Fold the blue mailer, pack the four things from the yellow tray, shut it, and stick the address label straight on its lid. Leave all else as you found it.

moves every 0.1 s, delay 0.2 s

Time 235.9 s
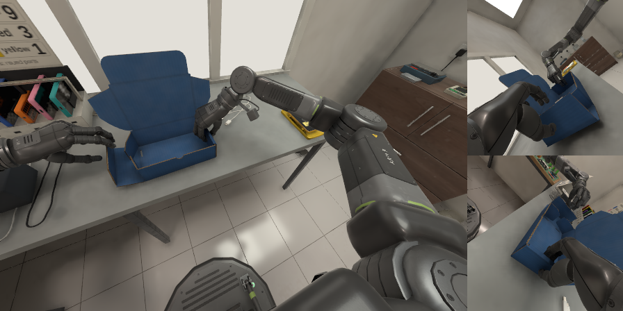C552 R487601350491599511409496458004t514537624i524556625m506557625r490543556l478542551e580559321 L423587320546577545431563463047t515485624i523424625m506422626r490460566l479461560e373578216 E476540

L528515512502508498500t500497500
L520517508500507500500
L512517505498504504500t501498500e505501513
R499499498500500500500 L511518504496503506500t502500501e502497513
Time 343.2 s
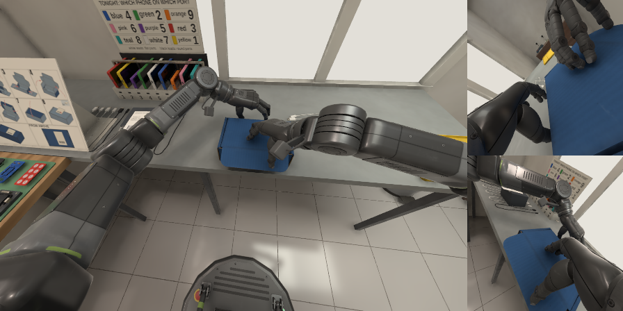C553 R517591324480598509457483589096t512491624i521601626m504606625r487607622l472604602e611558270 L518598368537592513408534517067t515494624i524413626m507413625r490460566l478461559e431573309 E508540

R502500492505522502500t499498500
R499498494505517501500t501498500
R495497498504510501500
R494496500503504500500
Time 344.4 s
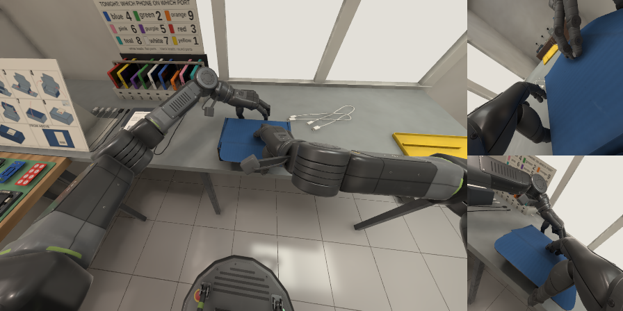C553 R517590321483595527493471595096t515488623i521605624m504607625r487607622l472604602e605564275 L518599368537592513408534517067t515494624i524413626m507413625r490460566l478461559e431573310 E508540

R493496504497486500500
R494497505503486501500
R496498507509485503500
R497496510511484505500t499503501
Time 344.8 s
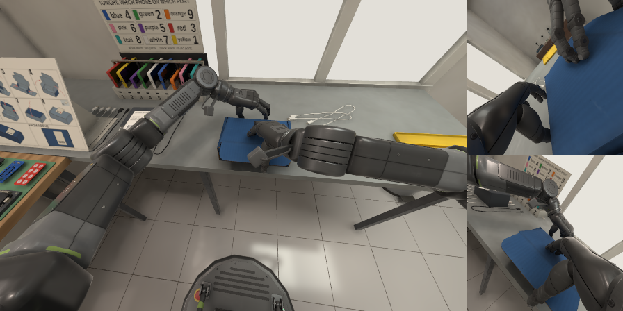C553 R514589323480596519475477594096t516486623i521606624m504607625r487607622l472604602e607560274 L518598368537592513408534517067t515494624i524413626m507413625r490460566l478461559e431573309 E508540

R497493512510483505500
R497490515509483505500t497506502
R498489516508482505500t495507502
R498489518507481505500t494509503e507487495
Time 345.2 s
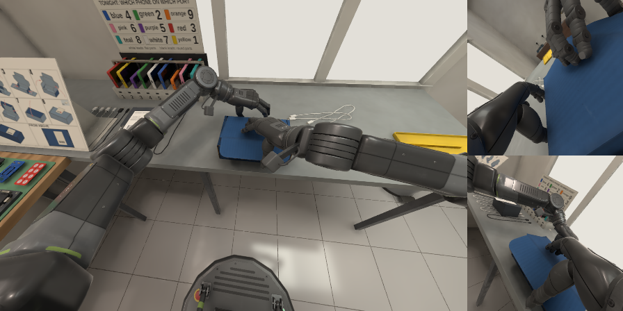C553 R512588326472593524458466584096t518483621i521606624m504607625r487607622l472604602e611562269 L518598368537592513408534517067t514494624i523413626m507413625r490460566l478461559e431573310 E508540

R499490518506480505500t493510503
R499494516505481504500t492511503 Li502499499
R498497513504484503500t491511503 Lt502499500
R498500508502490502500t491510503i502496502 Li503499499
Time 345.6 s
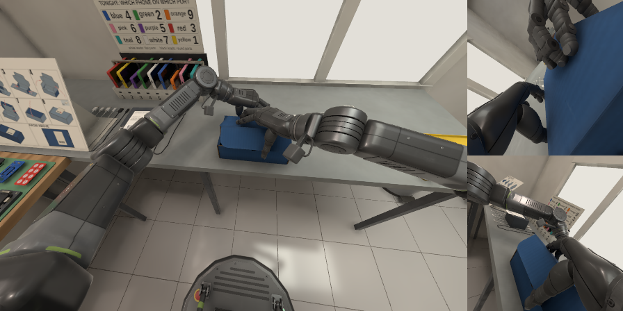C553 R511584332461589524443456569096t519483622i520608623m504607625r487607622l472604602e614558267 L518598368537592513408534517066t514494624i522413626m507413625r490460566l478461559e431572310 E508540

R497500503501495500500t491509502i503494502
Li503498500
Rt493506501i502494502
Rt494504501i502496502 Li501498501
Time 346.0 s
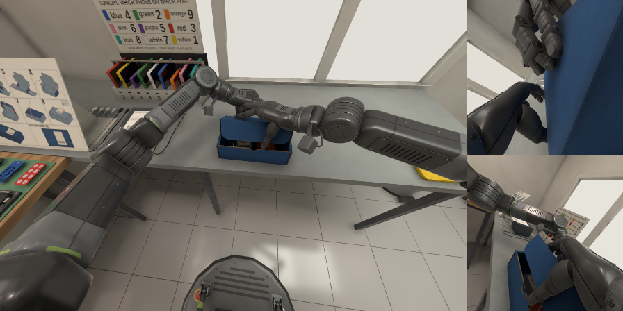C553 R511583335453586522436450559096t515490624i520609623m504607625r487607622l472604602e614555267 L518598368537592513408535517066t515494624i524414625m507413625r490460566l478461559e431572309 E508540

hold
Rt496503500
R498501500498497497500t497501500 Lt500494500i500507500m500506500
R497503503496494494500 Lt500488500i499511500m500511500
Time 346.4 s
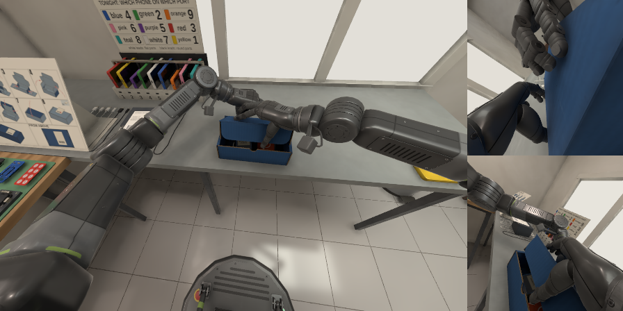C553 R511583335454586522436450558096t513492624i521606624m504607625r487607622l472604602e614555267 L518598368537592513408534517066t515493624i524413626m507413625r490460566l478461559e431572309 E508540

R496503504494493491500t498500500 Lt500487500i500511500m500512500
R495504503493493490500t497500500i500495502 Lt500489500i500512500m500512500
R494504500493495489500e485487515 Lt500490500i501512500m500512500
R494505498492497488500t496501500 Lt500491500i501513500m500510500
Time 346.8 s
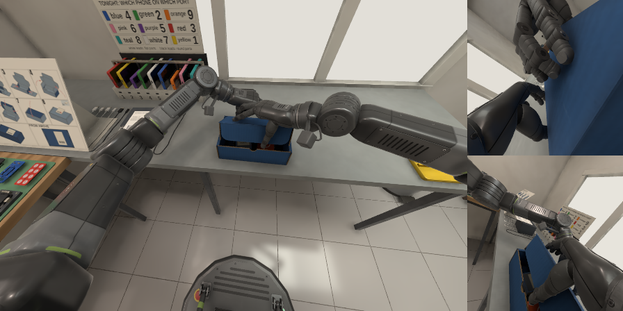C553 R510584336457589516431456557096t515490624i522606624m504607625r487607622l472604602e612554270 L518598368537592513408535517048t515484624i523419626m506422625r490460566l478461559e431573310 E508540

R494505496492499487500 Lt500492500i501509500m500505500
R495505496491499487500i500497501 Lt500497500i501508499m500503500
R495506496491499487500 Lt500501500i500505499m500501500
R495506496491500487500i500498501 Lt501488496i500512497m499508497r500500499l501500499
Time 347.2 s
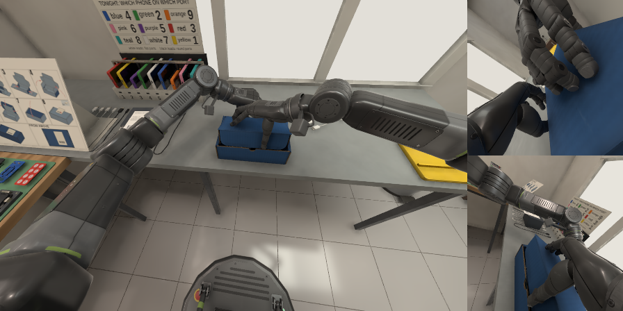C553 R509585336467594506424470558096t516487623i522604625m504607625r487607622l472604602e607549275 L518597368537592513408535517027t515473624i523428626m506435625r490460566l478461559e431572310 E508540

R495506497492500486500t495502500i500499500 L494495499t503475491i499517495m499513494r500500497l501500497
R496506497491500486500 L487480502500500500500t503473490i499519495m499513495
R497505498491501487500i499500500 L477466501500497499500t502485494i499512497m500506498r500500497
R497506497491501488500t498501500i499501500 L468460496499493498500t498518507i501493503m501489505r500500502l500500502
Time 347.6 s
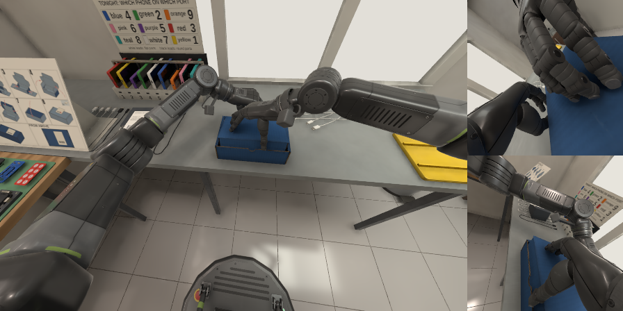C553 R508587334481598496422487561096t513489623i522603625m504607625r487607622l472604602e602544279 L518597368537592512408535517008t516461621i523435624m506442623r490460565l479461558e431572310 E508540

R498505497493501490500i500502499 L458464489498489497500r500500502l500500502
R498505497494500492500t503499500 L449470482497486496500i501494502e440497480
R501495498t504498500m500498500 L444475478496484495500r500500501l500500501e435498472
R505481500499500498500m501497501 L442475475496483494500r500500501e436497466
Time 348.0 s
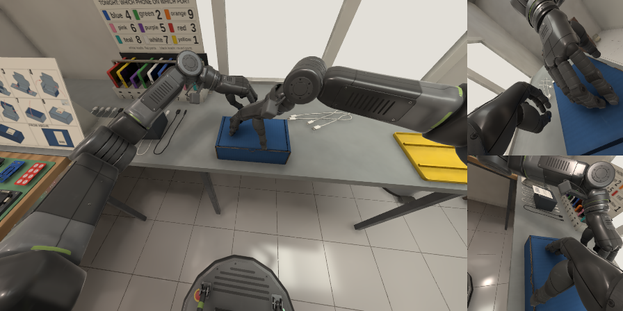C553 R508589333495599486422505562096t511490623i521604625m504608625r487607622l472604602e595540282 L508585367538591514408537509011t516464623i523438625m506439625r490460565l479461558e420569308 E508540

R517473504502498500500 L443476475496483494500t500501500e441496463
R533473510505497502500 L444475475496483495500e445492460
R548481515507495502500 L444477476496483495500e449489457
R555485518509495503500m500501499 L444476476496483495500e453486453
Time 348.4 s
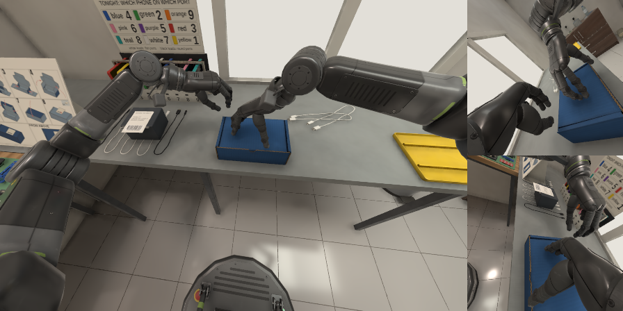C553 R510585333498599484422508562096t515488623i521601626m504606626r487607622l472604602e595537282 L487576360541589519411543488020t515470625i524436625m506436625r490460566l479461559e396568297 E508540

R556488518509494503500 L443476476496483495500e456483450
R555489517509494503500m500501500 L444476475496484495500e461480448
R552490516508494503500 L453480480497486496500
R546490515508495503500 L471486487498491497500
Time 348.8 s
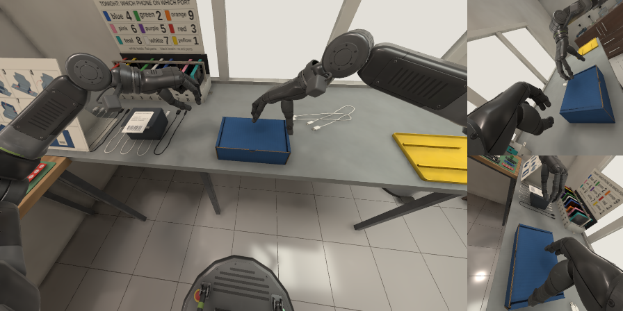C553 R529579340496600495418500557096t515488623i521601626m504606625r487607622l472604602e606540275 L465567352542588524419548466020t515470625i524436625m506436626r490460566l479461559e377563280 E508540

R533494510505497502500 L489495494
R518497505e504500496
L500499500
hold
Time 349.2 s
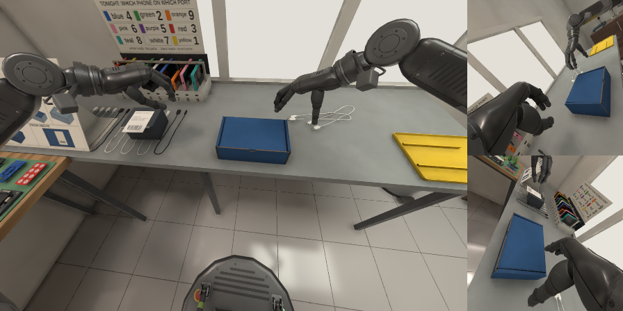C553 R546575346492600504414491551096t515488623i521601626m504607626r487607622l472604602e612544270 L452562347542587527426550454020t515470625i524436625m506436626r490460566l479461559e369558267 E508540

hold
R500499499
hold
hold
